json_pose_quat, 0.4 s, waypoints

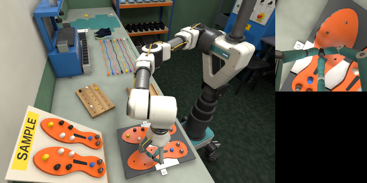R 578 226 903, 0 0 -100, -18 -98 0, 12, tips 0 -11 199, 11 7 199, -11 7 199. Base. Camera 777 452 1529, -34 -66 -67, -90 44 2
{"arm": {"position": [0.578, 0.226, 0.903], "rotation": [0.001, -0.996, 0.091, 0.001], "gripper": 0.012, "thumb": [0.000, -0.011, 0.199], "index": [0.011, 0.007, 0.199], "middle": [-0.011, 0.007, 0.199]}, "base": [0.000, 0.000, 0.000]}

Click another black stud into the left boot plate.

{"arm": {"position": [0.579, 0.228, 0.891], "rotation": [0.001, -0.995, 0.097, 0.001], "gripper": 0.000, "thumb": [0.000, -0.006, 0.198], "index": [0.004, 0.002, 0.197], "middle": [-0.004, 0.003, 0.196]}}
